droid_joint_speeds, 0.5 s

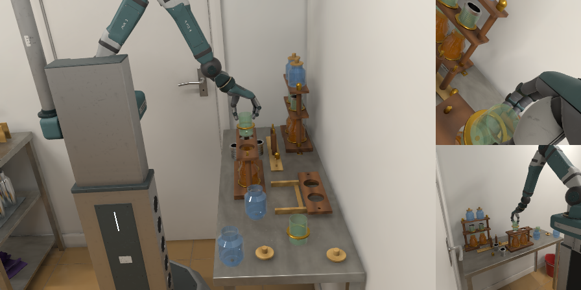R joints 83 29 129 -15 0, 138 -475 263, 0 -1 -100, 13 -99 1, 48, tips 16 13 125, 24 77 126, 6 76 125. Torso joints 781. Base. Camera -1315 -474 847, 90 7 -43, 4 -100 -9

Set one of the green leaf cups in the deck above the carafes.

[0.00, 0.06, -0.02, -0.02, 0.06, 0.65, 0.000, 0.000, 0.000, 0.000, 0.000, 0.000, 0.000, 0.000, 0.000, 0.000, 0.000, 0.000, 0.000]
